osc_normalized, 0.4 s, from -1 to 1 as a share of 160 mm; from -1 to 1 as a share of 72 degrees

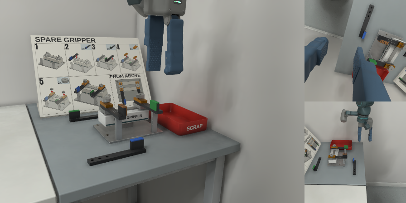R 456 -404 217, 5 1 -100, 98 18 5, 55. Base. Camera -23 -195 280, 89 -38 -26, -39 -92 3

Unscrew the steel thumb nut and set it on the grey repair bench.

[0.504, 0.104, -0.135, -0.005, -0.020, -0.599, -0.22, 0.000, 0.000, 0.000]
